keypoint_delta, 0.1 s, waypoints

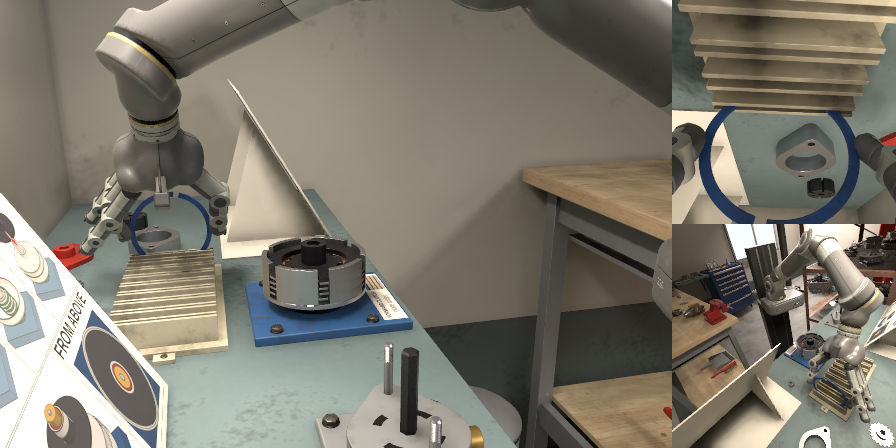R -247 250 835, -12 87 49, -98 -1 -21, 109, tips 0 -70 176, 30 109 169, 0 63 178, -30 108 170. Base. Camera 332, 0 29 96, 100 2 0

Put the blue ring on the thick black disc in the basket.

R500441500485500497513500502t500512501i500497502m500484500r500502499 B501500500
